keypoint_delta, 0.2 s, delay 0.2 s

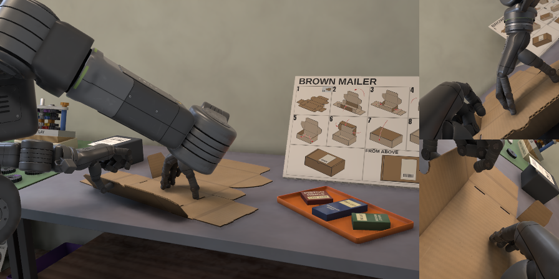R -94 413 1229, -1 100 4, -70 -4 71, 96, tips 14 -10 122, 21 106 124, 4 106 125, -13 107 122, -28 104 102. L -235 370 1210, 46 81 37, -63 59 -51, 30, tips 17 -16 107, 16 -77 107, 6 -43 74, -10 -40 66, -22 -39 60. Base. Camera 427, -1 22 97, 100 4 0

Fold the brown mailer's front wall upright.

R498510498493498500507503487t506502500m501494502 L543479541477509488472524491t499498499i500500500m500500501r500500500l500500500 B500500500
